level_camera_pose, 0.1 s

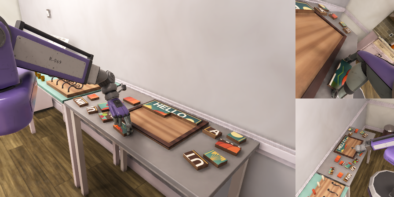R -100 508 837, 0 100 0, 63 0 -78, 92, tips 15 -6 122, 24 101 120, 7 101 123, -9 32 78, -18 32 70. Base. Camera 1258, 1 40 92, 100 -2 0
R475627459500600500563500422092t500500500i500500500m500500500r500500500l500500500 B500500500

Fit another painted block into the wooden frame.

R475627459500600500563500422091i499500500m500498500r500499499l500500501
